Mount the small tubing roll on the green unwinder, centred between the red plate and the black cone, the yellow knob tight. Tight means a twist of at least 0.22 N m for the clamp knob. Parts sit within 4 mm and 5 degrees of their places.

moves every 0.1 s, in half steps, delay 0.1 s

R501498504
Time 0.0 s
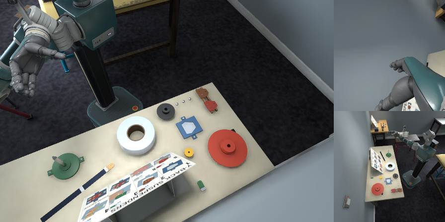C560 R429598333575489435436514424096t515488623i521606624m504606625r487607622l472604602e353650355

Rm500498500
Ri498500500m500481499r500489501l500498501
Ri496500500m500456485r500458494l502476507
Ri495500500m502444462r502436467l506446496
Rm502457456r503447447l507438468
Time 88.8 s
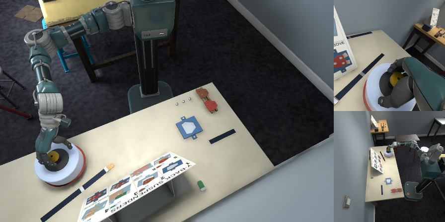C560 R401701316524595482441499419070t515506625i521587625m508594626r490597621l475590609e375658423

R457500508i497499500m497490499l497501500
R486498485i494495500m497490499r500499500l498503499
R518498472m499498500l500502499
Ri499500500m500501500
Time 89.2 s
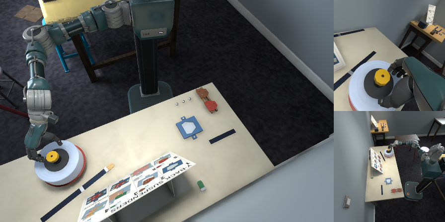C560 R393701318523595482438500421066t515506625i521587625m504586625r487588621l472588610e373658427

hold
hold
R499496504t500501499i500497500m500497500r500497500l499502499
R500496500t500503499i500495500m500495500r500495500l499499499
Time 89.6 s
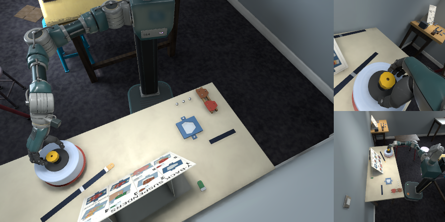C560 R395701316523596482438500421067t515506625i521588625m504588625r488588621l473586610e374658424

R501496498t500504500i500495500r500495500l499500499
R501496498t500506500i500495500m500495500r500495500l499501499
R501496498t500506500i500495500m500495500r500495500l499503498
Ri500495500m500495500r500495500l499503498
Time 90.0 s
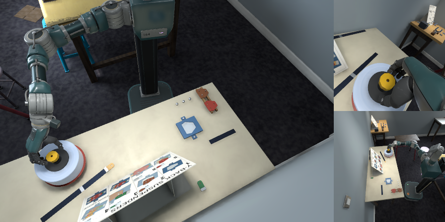C560 R395701315523596482438500421056t515511624i521581625m504582625r488582621l473583611e375658423

R502496501t500504500i500495500m500495500r500495500l499508498
R502496501t500504500i500495500m500495500r500495500
R502496501t500504500i500495500m500496500r500495500
Rt500504500i500499500m500496500r500495500
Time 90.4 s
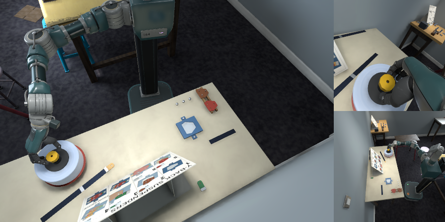C560 R394700314523596482438500421045t515516624i521576625m504575625r488576621l473589609e375658423

Rt500504500i500501500m500496500r500495500
R503496503500502500500t500504500m500495500r500495500
R503496503500510500500t500504500m500501500r500495500
R503496503500520500500m500501500r500495500
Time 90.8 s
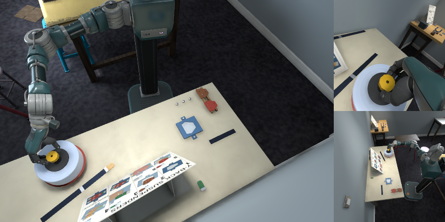C560 R394700314523596482437500422039t515520624i521576625m504573626r488569621l472590609e375658423

R503498503497528501500t500499500i500499500m500499500r499500500
R503498503497534501500t501511498i500493499m500495499r500502500
R501498503500538500500t502522494i500487498m500492498l500499500e517494476
R501498503502540501500t503531491i500484497m500490497r500501500
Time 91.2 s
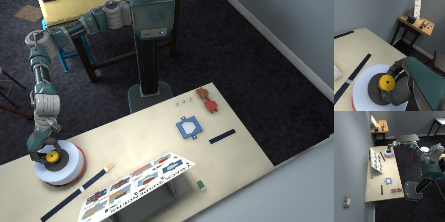C560 R395700314519595477423499436037t514521624i521575625m504573626r487568621l472590609e377659421

R501498503500540500500t505529491l500498500
R501498504500538500500t507529491i499484496m500488497r500498500l500498501
R501498504500538500500t509529491m500487496l500497501
R500498506499538502500t511528491
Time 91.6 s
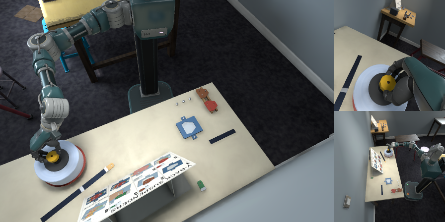C560 R395700314513595473409500458035t508524623i523574625m504574626r487568621l472588609e381658416

R501498504500488500500t513528491i497484496l501500500
Rt515528491m500485495l500501500
hold
Rm500487496l500501500
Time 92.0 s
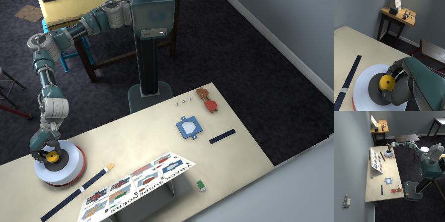C560 R395700314514595473410501456035t513524624i522574625m504573626r488567621l473588610e381658416

hold
Rt505517496i499491498m500493498
Rt500501500i500499500m500499500l500499500
R501496503t500499500i500501500m501501500r500501500l500501500
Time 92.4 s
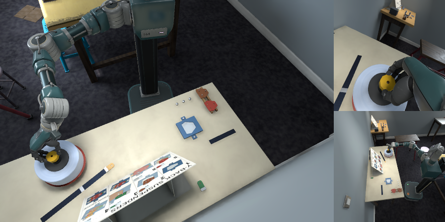C560 R395700314513595473410500456035t513523624i522574625m504573626r488567621l473588610e381658416

Rt500499500i500501500m500502500r500502500l500502499
Rt500499500i500502500m500502500r500503500l499505499
Rt500498500i500503500m500503500r500504500l499505498
Rt501491500i499508500m500507500r500512500l499510497
Rt502485500i499513500m500512500r500517500l499513495
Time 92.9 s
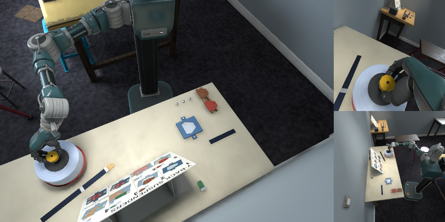C560 R395700314513595473410500457041t512520624i522577625m504576626r488570621l472589609e381658416

Rt502482500i499516500m500515500r500519500l500512495
R501498503t501484500i499514500m500515500r500517500l500508496
Rt501490500i500507499m500509499r500511500
Rl500502499
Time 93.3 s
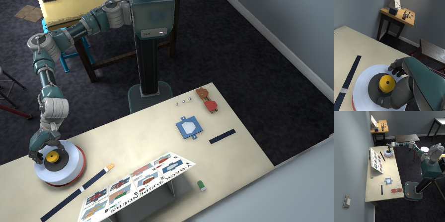C560 R395700314513595473410500457075t514502624i521594626m504592626r488591622l472602603e381658416

hold
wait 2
Rl500499501
R501488503l500498501
R501470503l500497502
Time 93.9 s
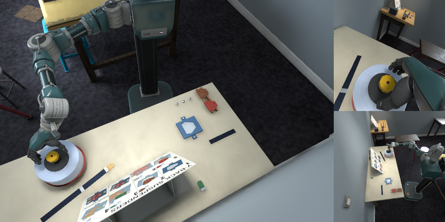C560 R395700314513595473410500457083t515497624i521596625m504596625r488596622l472604603e381658416

R502444505497500501500l500497502
R507422511492500504500l500497502
R507410517488500504500l500496502e492474512
R509410522483500505500
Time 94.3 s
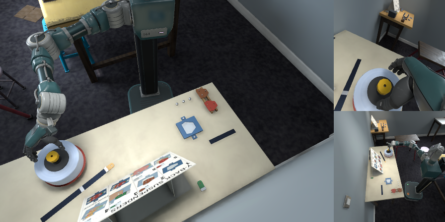C560 R395690314512595471410499457083t515497624i521596625m504596625r488596622l472600605e380656416

R508422524483500505500
R508442520488500504500
R506462513
R504482508497500501500
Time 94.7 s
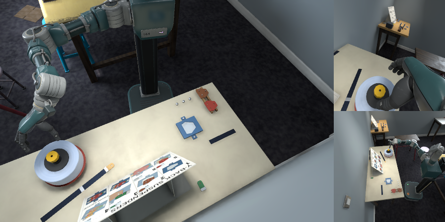C560 R396674318509592461410491457083t515497624i521596625m504596625r488596622l472597606e378652420

hold
hold
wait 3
R504498501
hold
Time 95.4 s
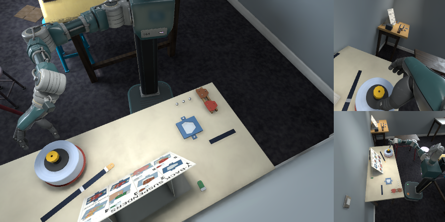C560 R396672319509591461410490457083t515497624i521596625m504596625r488596622l472597606e377652420

hold
hold
hold
hold
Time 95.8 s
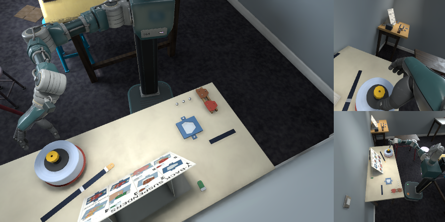C560 R397672318509591461410490457083t515497624i521596625m504596625r488596622l472597606e378652420

hold
hold
hold
hold
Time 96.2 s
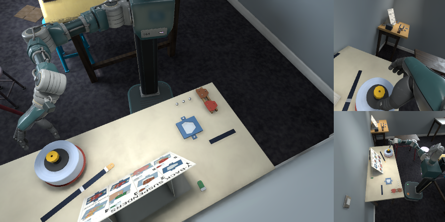C560 R397672319509591461410490457083t515497624i521596625m504596625r488596622l472597606e378652420

hold
hold
hold
hold
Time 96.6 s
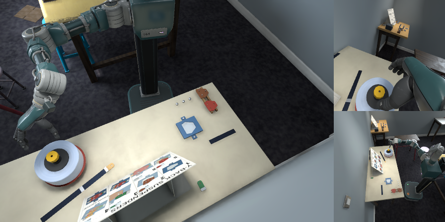C560 R397672319509591461410490457083t515497624i521596625m504596625r488596622l472597606e378652420

done
